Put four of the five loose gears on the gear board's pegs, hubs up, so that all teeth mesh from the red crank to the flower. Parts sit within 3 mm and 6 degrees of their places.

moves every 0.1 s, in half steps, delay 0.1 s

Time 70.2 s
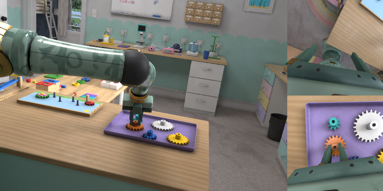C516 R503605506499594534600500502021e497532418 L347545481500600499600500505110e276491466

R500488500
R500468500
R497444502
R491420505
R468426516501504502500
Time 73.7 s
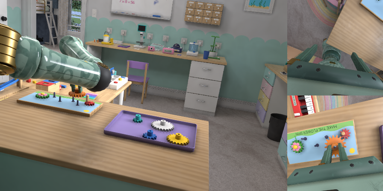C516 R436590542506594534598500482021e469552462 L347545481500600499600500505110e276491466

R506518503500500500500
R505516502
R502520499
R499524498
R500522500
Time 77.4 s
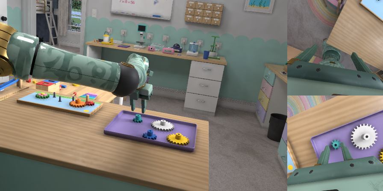C516 R505597523512594533594500466036e491544434 L347545481500600499600500505110e276491466

hold
R500516500
R501532502
R501536502
R500530500
R499516498
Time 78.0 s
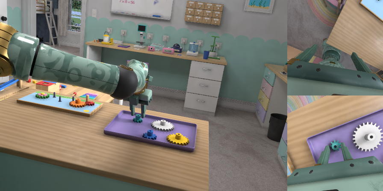C516 R506604524512594532594500466036e490546434 L347545481500600499600500505110e276491466

hold
hold
R499498498500500500464
hold
hold
hold
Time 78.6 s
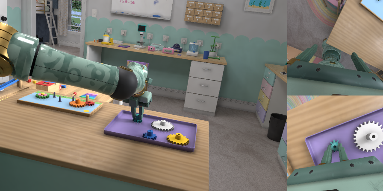C516 R505605524512594532594500466020e490547434 L347545481500600499600500505110e276491466

R500496500
R500480500
R500460500
R496436500
R487422505
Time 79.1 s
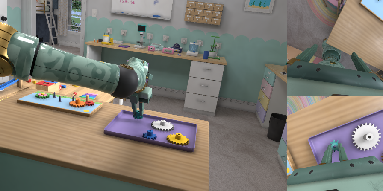C516 R505599524512594533594500466020e491545434 L347545481500600499600500505110e276491466

R456440516498496501500
R426466528498490501500
R410484535500486500500
R406494537500486500500
R405498535500486500500
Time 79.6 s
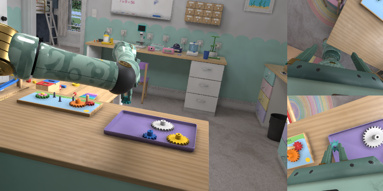C516 R488588530509594533596500473020e489544439 L347545481500600499600500505110e276491466

R405500535500486500500
R403500536500488500500e468510545
R403498536502488499500
R405498535502486499500
R405498535501486502500
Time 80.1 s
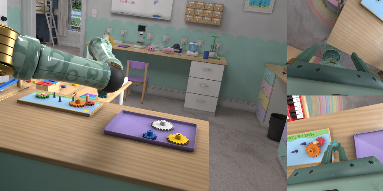C516 R462588541505594534599500485020e480548452 L347545481500600499600500505110e276491466

R407498534501488502500
R407498534500488500500
R410502532500488500500
R419508527502488499500
R440512520503490501500
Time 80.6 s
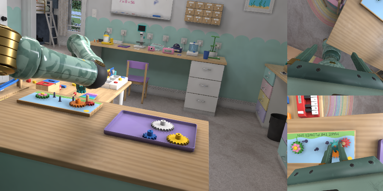C516 R436589550501594534600500497020e466551466 L347545481500600499600500505110e276491466

R461514513501494502500
R481510506500496500500
hold
hold
hold
hold
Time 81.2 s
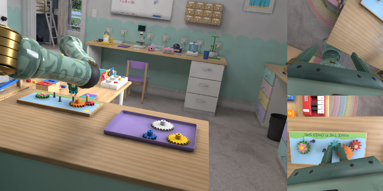C516 R429591553499594534600500502020e459552470 L347545481500600499600500505110e276491466

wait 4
R499504498500498500500
R499512498500496500500
R500520500500496500500
R500524500
R499526498
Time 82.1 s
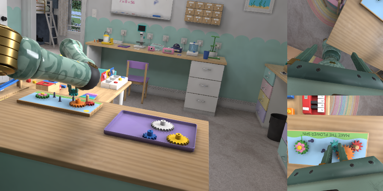C516 R429595553498594534600500504020e459553469 L347545481500600499600500505110e276491466

R499528498
R500524500
R502520499
R501512497
hold
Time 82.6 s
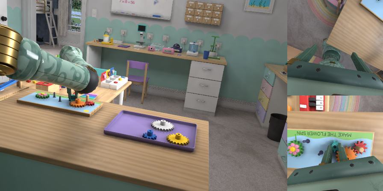C516 R429602553499594534600500504020e458556468 L347545481500600499600500505110e276491466

hold
hold
hold
R500498500500500500516
hold
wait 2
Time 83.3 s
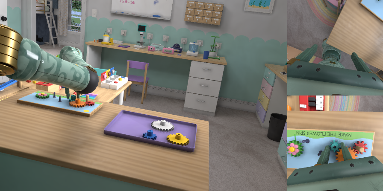C516 R429602553499594534600500504036e458557468 L347545481500600499600500505110e276491466

R499488498
R499470498
R510454494
R528444484
R550454470500502500500
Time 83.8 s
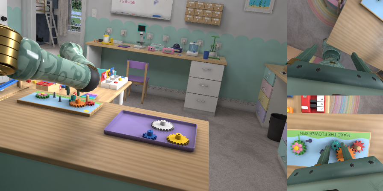C516 R430596553499594534600500504036e460554468 L347545481500600499600500505110e276491466

R574478456500504500500
R586496449498504501500
R590502447498504501500
R591502446498504501500
R590502447498504501500
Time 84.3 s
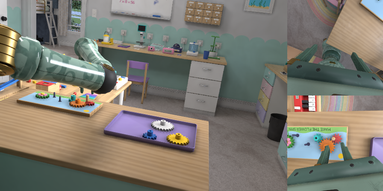C516 R450590541500594535600500501036e476551456 L347545481500600499600500505110e276491466

R590500447500504500500
R590500447500504500500
R590500447498504501500
R588500448498504501500
R590500447500504500500
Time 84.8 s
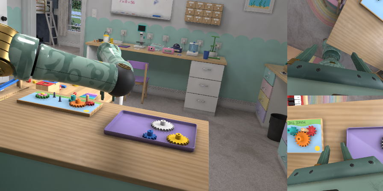C516 R475590527501594535600500497036e489545437 L347545481500600499600500505110e276491466

R590500447500504500500
R590500447500504500500
R590500447500504500500
R588500448500504500500
R588500448500504500500
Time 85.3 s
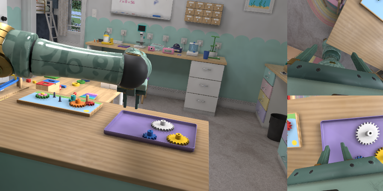C516 R499591512502594535600500494036e496534421 L347545481500600499600500505110e276491466

R590500447499504498500
R590498447499504498500
R589504445498504501500
R587512446500504500500
R584518450499504498500
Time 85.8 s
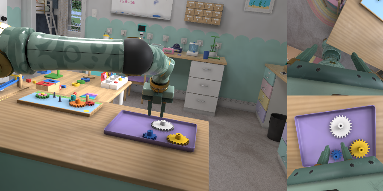C516 R524591498503594534600500490036e497524413 L347545481500600499600500505110e276491466

R579522453499504498500
R565522461
R546516472500502500500
R527510483
hold
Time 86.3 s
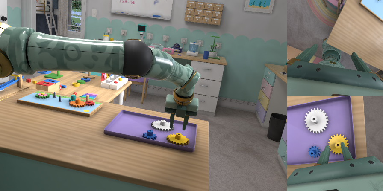C516 R543597487504594534599501488036e497526414 L347545481500600499600500505110e276491466

hold
hold
hold
hold
R499514503
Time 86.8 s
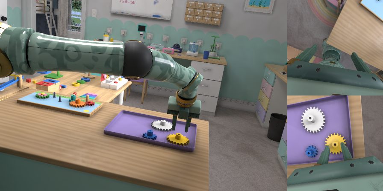C516 R545598486504594534599500487036e497526414 L347545481500600499600500505110e276491466

R498530508
R497536506
R498532501
R499518498
hold
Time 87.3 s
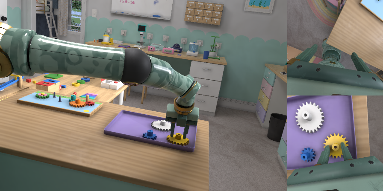C516 R544606487504594534599500487036e497531416 L347545481500600499600500505110e276491466

hold
R500498500500500500464
hold
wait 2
R500496500
R500480500
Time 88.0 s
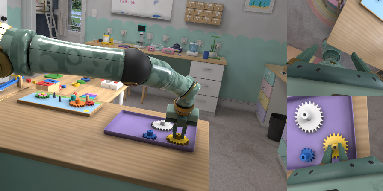C516 R545606487504594534599500487020e497531417 L347545481500600499600500505110e276491466

R498458501
R494432501
R484420504
R454438521
R424468536
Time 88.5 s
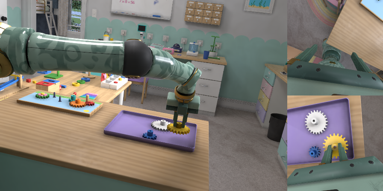C516 R543592488505594534599500487020e497524413 L347545481500600499600500505110e276491466

R409488542500502500500
R405496544
R405498544
R405500544
R404500545
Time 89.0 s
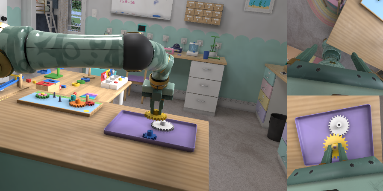C516 R519588499505594534599499486020e497522412 L347545481500600499600500505110e276491466

R404498545
R405498544
R405500544e491550544
R405498544
R404498545
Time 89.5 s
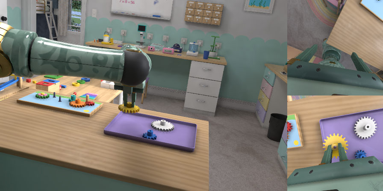C516 R493588512505594533599500486020e496533421 L347545481500600499600500505110e276491466

R404500545
R404498545
R405500542
R405498542
R405498544503500501500
